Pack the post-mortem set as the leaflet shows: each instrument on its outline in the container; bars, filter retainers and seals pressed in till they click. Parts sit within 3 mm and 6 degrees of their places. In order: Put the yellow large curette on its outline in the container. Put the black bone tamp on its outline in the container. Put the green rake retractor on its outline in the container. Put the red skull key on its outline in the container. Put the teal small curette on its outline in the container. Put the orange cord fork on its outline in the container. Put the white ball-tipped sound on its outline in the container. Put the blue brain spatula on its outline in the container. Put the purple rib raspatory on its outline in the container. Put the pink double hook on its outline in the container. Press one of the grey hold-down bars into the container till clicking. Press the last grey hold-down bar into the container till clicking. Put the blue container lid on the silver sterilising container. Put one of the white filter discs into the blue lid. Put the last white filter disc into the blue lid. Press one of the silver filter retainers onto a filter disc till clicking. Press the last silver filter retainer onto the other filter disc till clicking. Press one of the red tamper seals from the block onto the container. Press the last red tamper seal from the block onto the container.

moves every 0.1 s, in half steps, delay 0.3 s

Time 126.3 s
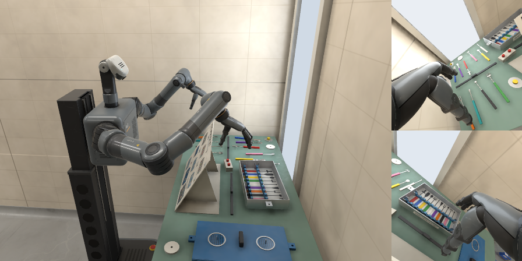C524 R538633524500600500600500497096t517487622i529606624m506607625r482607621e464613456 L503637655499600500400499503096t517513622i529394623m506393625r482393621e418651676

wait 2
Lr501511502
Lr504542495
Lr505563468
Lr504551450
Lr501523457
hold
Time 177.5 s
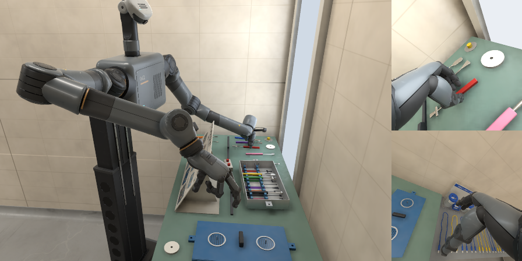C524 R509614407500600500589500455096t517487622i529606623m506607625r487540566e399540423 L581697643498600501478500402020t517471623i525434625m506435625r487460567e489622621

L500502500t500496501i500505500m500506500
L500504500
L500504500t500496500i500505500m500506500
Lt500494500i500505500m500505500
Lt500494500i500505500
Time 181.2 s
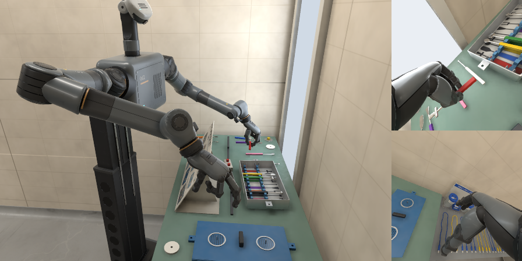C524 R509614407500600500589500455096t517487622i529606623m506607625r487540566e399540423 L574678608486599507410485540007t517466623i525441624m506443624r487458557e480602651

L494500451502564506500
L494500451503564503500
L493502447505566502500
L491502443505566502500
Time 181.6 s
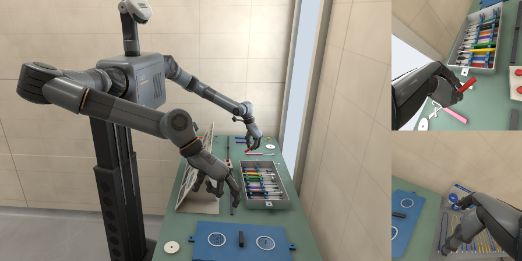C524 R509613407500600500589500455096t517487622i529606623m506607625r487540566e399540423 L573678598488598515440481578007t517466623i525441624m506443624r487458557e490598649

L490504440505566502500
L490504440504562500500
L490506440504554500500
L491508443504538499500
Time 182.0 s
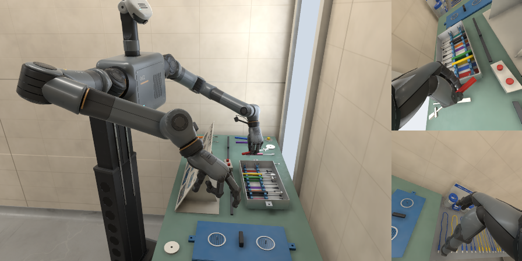C524 R509613407500600500589500455096t517487622i529606623m506607625r487540566e399540423 L571679586495597523485477596007t517466623i525441624m506443624r487458557e499599641

L494510449502520499500
L495510465500508500500
L497508480
L498506490
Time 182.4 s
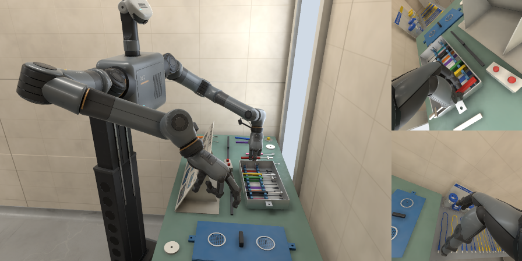C524 R509614407500600500589500455096t517487622i529606623m506607625r487540566e399540423 L570680574502597526513474596007t517466623i525441624m506443624r487458557e505602633

hold
hold
hold
L499502496499504503500
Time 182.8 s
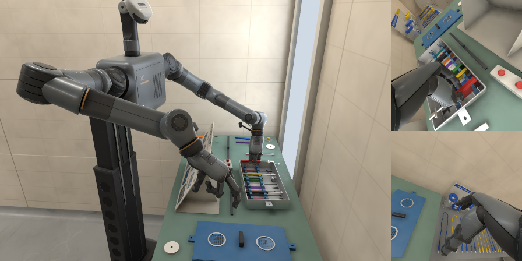C524 R509614407500600500589500455096t517487622i529606623m506607625r487540566e399540423 L569682571502597525515475596007t517466623i525441624m506443624r487458557e506603630

L500504494498506505500
L500504496500504504500
L499508498501502502500
L500524500
L500538500
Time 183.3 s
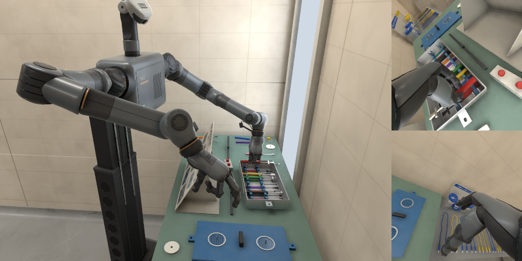C524 R509614407500600500589500455096t517487622i529606623m506607625r487540566e399540423 L569682570501597524518476595007t517466623i525441624m506443624r487458557e507603629

L500536500
L500526500
L500518500
L499512498
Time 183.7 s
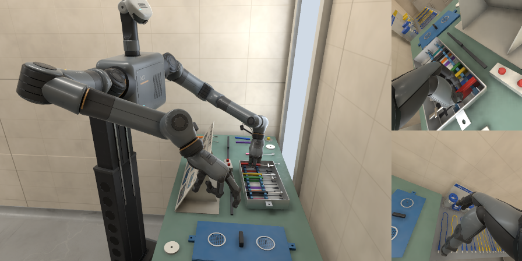C524 R509614407500600500589500455096t517487622i529606623m506607625r487540566e399540423 L569688570500597525518476595007t517466623i525441624m506443624r487458557e507605625

L499506498
L499502498
hold
hold
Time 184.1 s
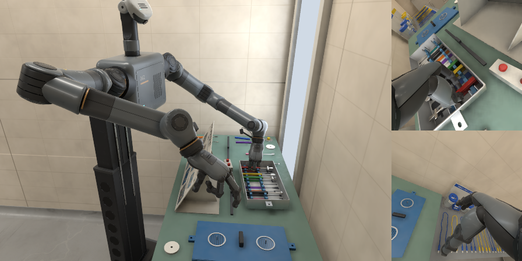C524 R509613407500600500589500455096t517487622i529606623m506607625r487540566e399540423 L569692571500597525518475595007t517466623i525442624m506444624r487458557e507606624

L499502498t500492498i500504499m500504498
Lt500499500i500499500m500500501
L499502496t500501500m500499500
L499502496t500501500i500498500m500498500
L500500496t500501499i500497500m500497499
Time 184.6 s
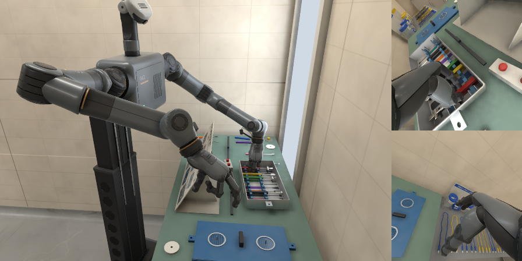C524 R509613407500600500589500455096t517487622i529606623m506607625r487540566e399540423 L569692571501597525518475595008t517468624i525441624m506444624r487458557e507607624

L500494496t500501499i500497500m500496500
L500480496t500501499i500497500
L499466498m500498500
L499454498m500497500r500501502
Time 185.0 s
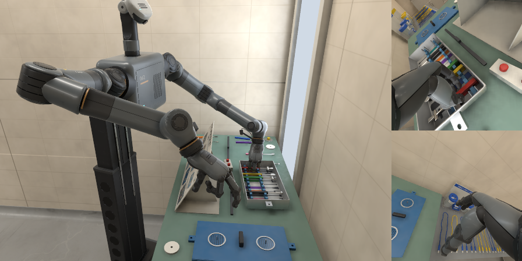C524 R509614407500600500589500455096t517487622i529606623m506607625r487540566e399540423 L569692570501597525518476595015t517471623i525439624m506441624r487458557e507607624

L499448498t500499500i500499500m500496500r500501505
L500454500i500499500r500502506
L500468500r500501506
L500484500t499500500r500500504
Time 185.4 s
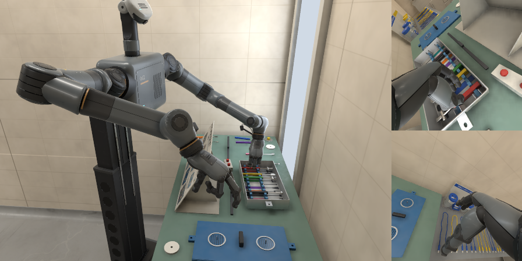C524 R508614407500600500589500455096t517487622i529606623m506607625r487540566e399540423 L569683569501597525518475595018t517471623i525437624m506437624r487459559e507604628

Li500499500r500500503
hold
Lr500500501
L498500505
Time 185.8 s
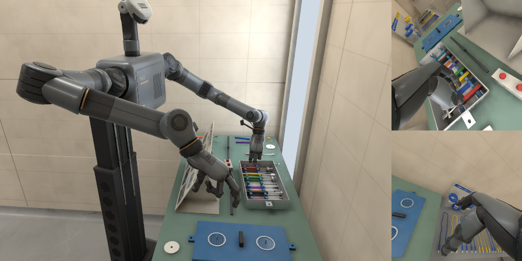C524 R509614407500600500589500455096t517487622i529606623m506607625r487540566e399540423 L569678569501597525518475595019t517471623i525436624m506436624r487460566e507602629

L490500523
L476500545498498501500
L460500571496492501500
L447500591496488500500
L436500597494484500500
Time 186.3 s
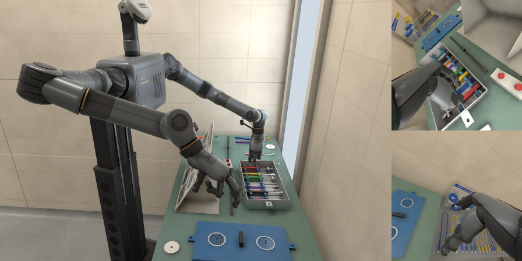C524 R509614407500600500589500455096t517487622i529606623m506607625r487540566e399540423 L568678572501597525518476595019t517471623i525435624m506436624r487460567e505601634

L428500598492480501500
L422502594491478499500
L415502588491478499500
L411504581491478499500e423424557
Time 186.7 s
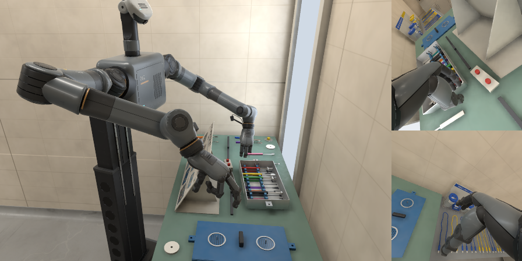C524 R509613407500600500589500455096t517487622i529606623m506607625r487540566e399540423 L556678591498598521508480598019t517471623i525435624m506436624r487460567e489594651

L408504573491478499500e425424545
L404506564491476499500
L400508559491476499500
L394508553491478499500
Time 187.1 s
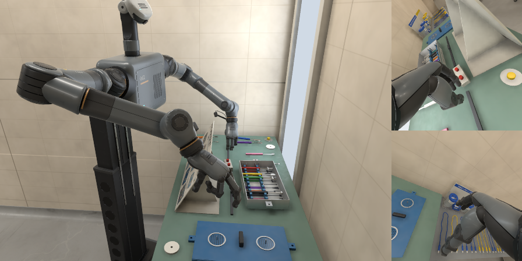C524 R509614407500600500589500455096t517487622i529606623m506607625r487540566e399540423 L535679611497599512489488599019t517471623i525435624m506436624r487460567e472578664

L389508546493478498500
L395508538495480498500
L404508528495484498500
L424508518495490498500e377530474
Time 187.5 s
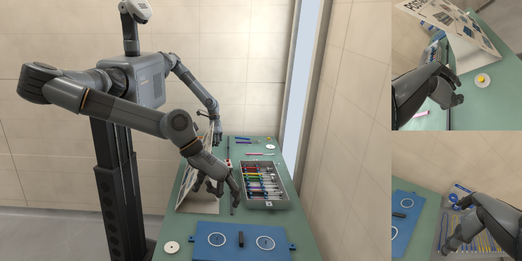C524 R509614407500600500589500455096t517487622i529606623m506607625r487540566e399540423 L515680621498600506475494597019t517471623i525435624m506436624r487460567e452568668

L443508513497492499500e348576444
L446508510499494498500e349590416
L442508509499494498500e369582398
L445510506e404562404
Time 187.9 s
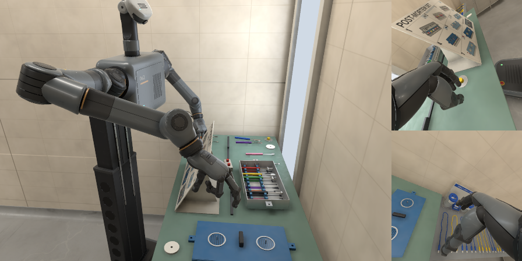C524 R509613407500600500589500455096t517487622i529606623m506607625r487540566e399540423 L495682627500600501464499593019t517471623i525435624m506436624r487460567e425573662

L454510502e438544421
L468510501e463526448
L481510501e483514472
L492508501e493506488
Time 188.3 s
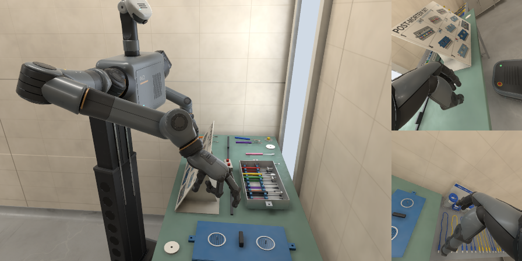C524 R508613407500600500589500455096t517487622i529606623m506607625r487540566e399540423 L484683628501600501461500592019t517471623i525435624m506436624r487460567e403587642

L496504501
L498502501
hold
hold
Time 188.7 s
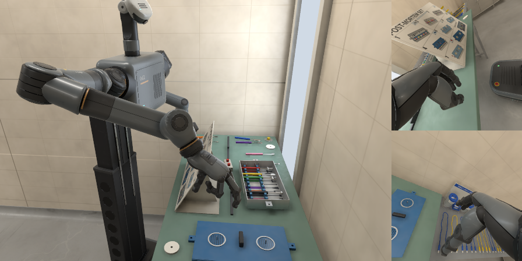C524 R509613407500600500589500455096t517487622i529606623m506607625r487540566e399540423 L480685628500600501461499592019t517471623i525435624m506436624r487460567e401589638

B498500501
B491500505
B480500511
B467499518
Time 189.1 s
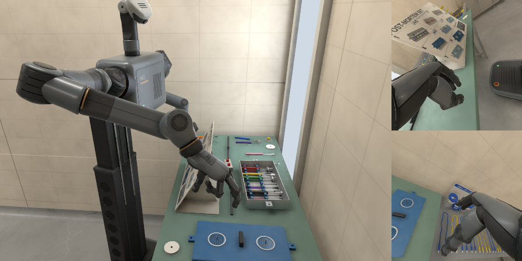C524 R508614407500600500590500455096t517487622i529606623m506607625r487540566e399540423 L480685628500600501461499592019t517471623i525435624m506436624r487460567e401589638

B456499524
R489492506 B447499527
B441498529
B437498532
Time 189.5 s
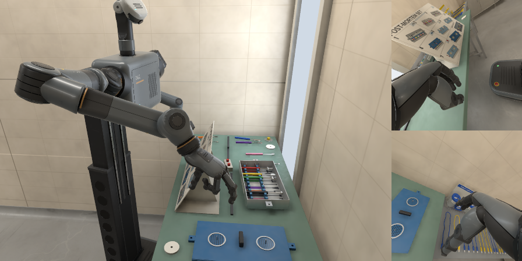C524 R502614418500600500592500461096t517487622i529606623m506607625r487540566e393540427 L461685637500600501456499590019t517471623i525435624m506436624r487460567e384589642

B435498533
B437498531
B440498530
L500500500 B444498527
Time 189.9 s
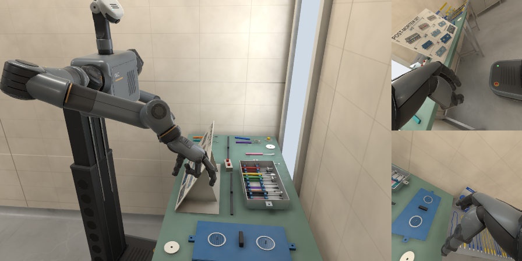C524 R488613435500600500595500470096t517487622i529606623m506607625r487540566e379540434 L426685649500600501447499585019t517471623i525435624m506436624r487460567e350589647

B452499523
B462499518
R506504497 L508500497 B473500513
B485500507
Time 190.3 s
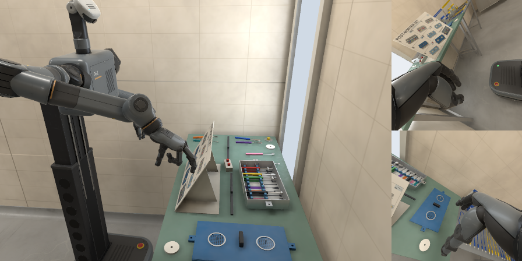C524 R476613448500600500597500477096t517487622i529606623m506607625r487540566e367540439 L398685657500600500441500581019t517471623i525435624m506436624r487460567e319589648

B497500505
L506500499 B507500512
B516500526
R508502501 B524501541
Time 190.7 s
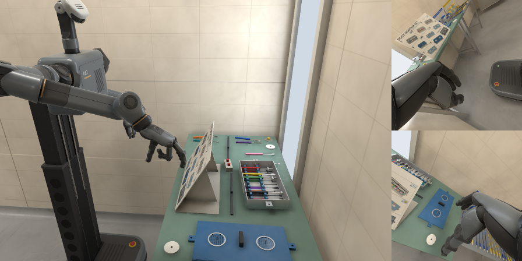C524 R472613452500600500598500480096t517487622i529606623m506607625r487540566e362540440 L388685658500600501439500579019t517471623i525435624m506436624r487460567e309589648

L502502502 B531501553
R508502506 L502502502e498504492 B537502561
L502502502500498500500 B541502568
B544503574
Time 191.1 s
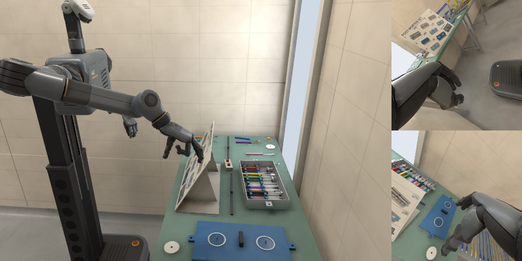C524 R497613467500600500600500492096t517487622i529606623m506607625r487540566e385540441 L388685662500600501430499571019t517471623i525435624m506436624r487460567e311589643

B546503576
L500500502 B546503575
B544503572
B541503567
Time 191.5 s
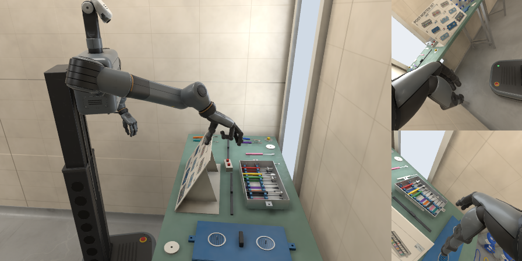C524 R535614502500600500599500514096t517487622i529606623m506607625r487540566e430541452 L386685667500600501415499553019t517471623i525435624m506436624r487460567e314590631

B536503558
B529502547
L498500499 B522501534
R494496495 B514501520
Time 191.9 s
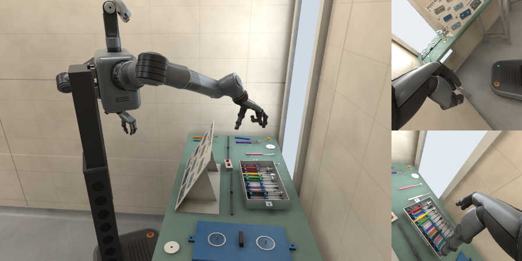C524 R562614540500600500594500533096t517487622i529606623m506607625r487540566e470541470 L383685672499600501406499535019t517471623i525435624m506436624r487460567e320590622

hold
R495498493 L497498496500502500500
hold
L498500499500500500500
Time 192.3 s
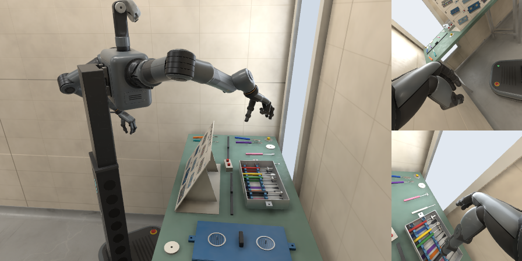C524 R568614550500600500592500538096t517487622i529606623m506607625r487540566e484541478 L383685674499600500405499531019t517471623i525435624m506436624r487460567e323590619

hold
hold
hold
hold
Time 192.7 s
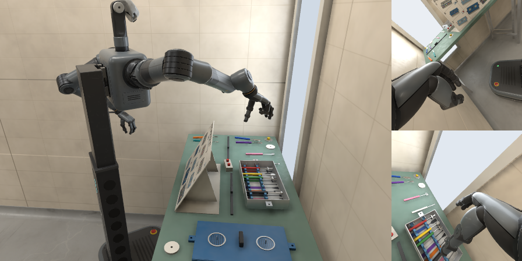C524 R567613549500600500593500538096t517487622i529606623m506607625r487540566e483540478 L382685673499600500405499531019t517471623i525435624m506436624r487460567e323590620

hold
R488508518500496500500t500503501i500498501m500497500
R476518544500490500500t500508502i499492501m500492500
R464528567500482500500t500512502i499489501m500488500
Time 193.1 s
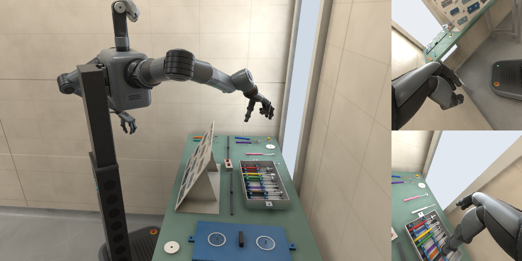C524 R567614549500600500592500538096t517487622i529606623m506607625r487540566e483540478 L382685673499600500405499531019t517471623i525435624m506436624r487460567e323590620

R455534585500472500500t500510501i499489500m500488500
R450540594500464500500t500511500i499489500m500488500
R446542598500458500500t500509500i499488500m500488500
R445544598500454500500t500510500i499488500m500488500
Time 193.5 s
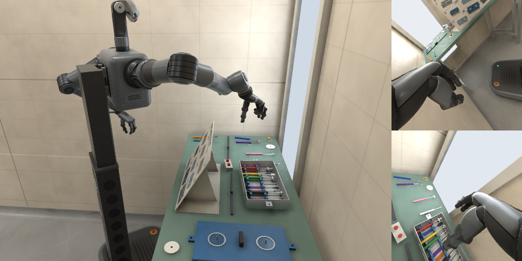C524 R559620565500600500585500553077t517499624i528593625m506594625r487540566e488545480 L382685673499600500405499531019t517471623i525435624m506436624r487460567e323590620

R448546597501452498500t500511500i499489500m500488500
R448548597503452499500t500509500i499490500m500489500e542550540
R446548596502452501500t500509500i500495500m500495500
R446548596500452500500t500498500i500499500m500499500
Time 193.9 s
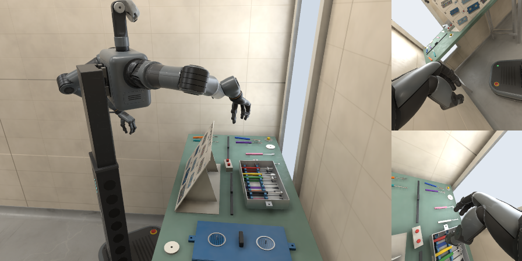C524 R547630587501600499561500579049t517512624i526578625m506578625r487540566e497557486 L382685673499600500405499531019t517471623i525435624m506436624r487460567e323590620

R446550596500454500500t500510498i499493499m500494498r500500499
R449552595502456501500t500501500i500498500m500498500r500500501
R449554595502462501500t500502500r500500501
R447554594501472498500t501515497i500494499m500494499r500501499e526548579
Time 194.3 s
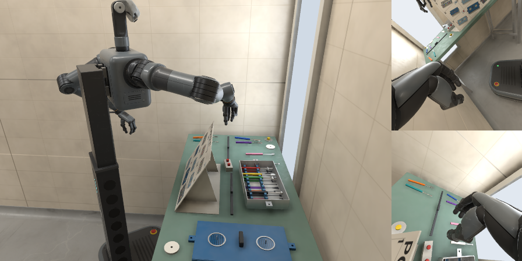C524 R537640605500600499534500594040t517516624i526574625m506574624r487540566e507569499 L382685673499600500405499531019t517471623i525435624m506436624r487460567e323590620

R448556593501482498500t500502500i500501500m500501500r500501500
R448558593502490501500
R448562593m500504501r500500501
R449564591
